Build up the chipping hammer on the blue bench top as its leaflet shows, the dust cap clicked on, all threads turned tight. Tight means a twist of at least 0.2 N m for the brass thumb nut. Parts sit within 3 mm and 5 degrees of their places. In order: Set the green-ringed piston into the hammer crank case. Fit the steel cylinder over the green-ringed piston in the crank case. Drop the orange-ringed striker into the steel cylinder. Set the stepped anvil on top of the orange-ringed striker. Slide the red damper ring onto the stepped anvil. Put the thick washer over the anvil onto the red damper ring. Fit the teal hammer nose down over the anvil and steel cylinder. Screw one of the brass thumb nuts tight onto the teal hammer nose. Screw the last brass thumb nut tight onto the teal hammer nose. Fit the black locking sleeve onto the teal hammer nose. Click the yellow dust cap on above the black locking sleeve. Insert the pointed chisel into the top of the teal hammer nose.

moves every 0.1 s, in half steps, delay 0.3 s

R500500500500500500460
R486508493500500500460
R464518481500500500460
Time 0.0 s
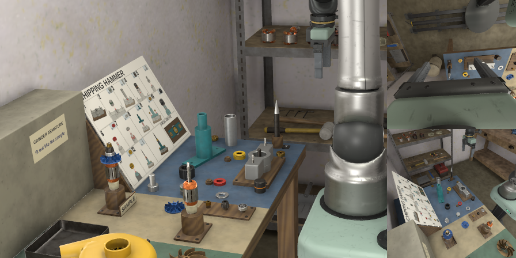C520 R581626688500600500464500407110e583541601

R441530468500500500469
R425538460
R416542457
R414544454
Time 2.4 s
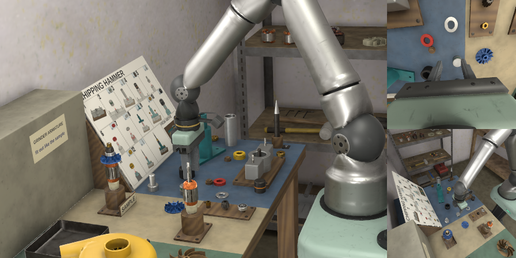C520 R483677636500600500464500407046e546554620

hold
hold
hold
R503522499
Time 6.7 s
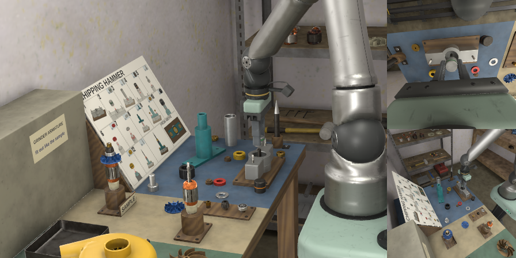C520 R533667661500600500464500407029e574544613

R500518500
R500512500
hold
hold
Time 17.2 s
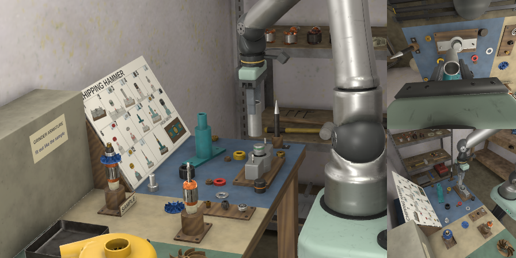C520 R532644664500600500464500407038e576540599

R501502498
hold
hold
hold
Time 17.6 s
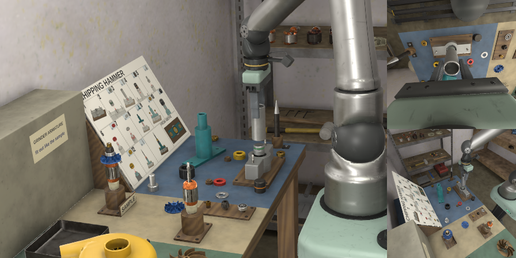C520 R533645661500600500464500407038e576540596

R500512500
R500524500
R500524500
R500518500
R501524498
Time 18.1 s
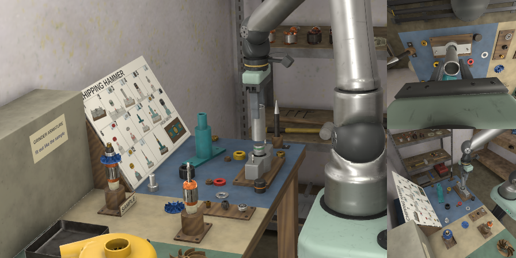C520 R533648661500600500464500407038e575540599

R500530500
R500526500
R500522500
R500522500
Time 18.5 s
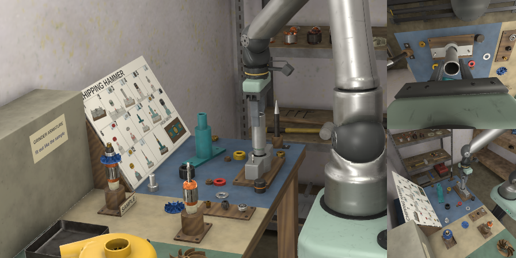C520 R533653661500600500464500407038e575541602

R500524500
R500526500
R500522500
R500512500
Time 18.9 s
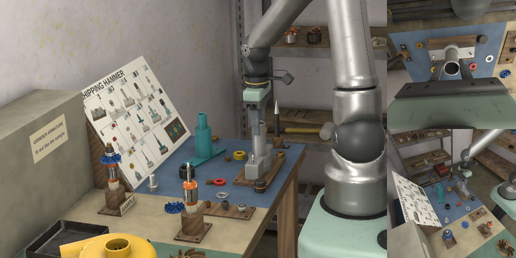C520 R533659661500600500464500407038e575542607

hold
hold
R500500500500500500512
hold
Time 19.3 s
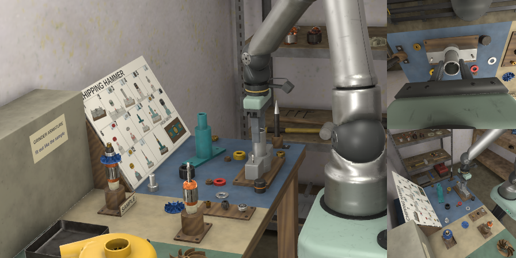C520 R533663661500600500464500407038e574543609

hold
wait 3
R501478498
R500454494
R497442473500504500500
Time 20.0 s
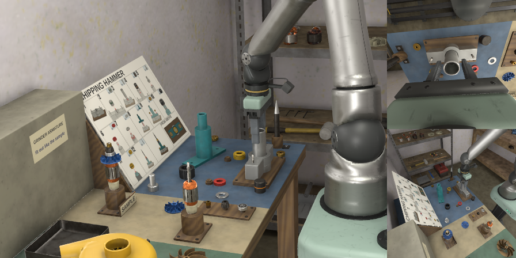C520 R533663661500600500464500407050e574543609

R495446449500508500500
R493468425500508500500
R491496412500508500500
R491524414500508500500
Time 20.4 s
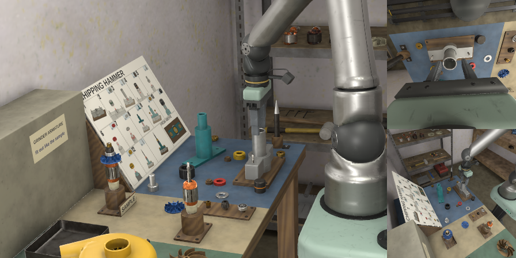C520 R532653657500600500462500408050e575540596

R493548425498508499500
R495568447498508499500
R495580466499508502500
R498574482499506502500
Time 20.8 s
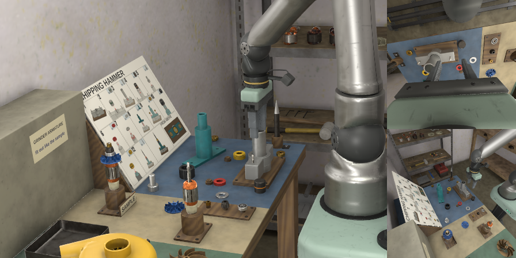C520 R531654639500600501456501410050e575539584

R499562491500506500500
R499544497e492512557
R500530500500502500500
R502514501
